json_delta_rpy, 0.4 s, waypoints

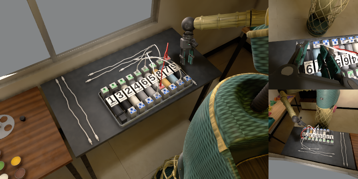R 664 -96 232, -45 3 -89, 4 100 1, 39. Base. Camera -213 464 1295, 56 -14 -82, -22 -98 2

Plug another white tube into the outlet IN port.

{"arm": {"position": {"x": -5.5, "y": -70.5, "z": -85.4}, "rotation": {"roll": 0.6, "pitch": 25.5, "yaw": 14.7}, "grip": 0.36}}
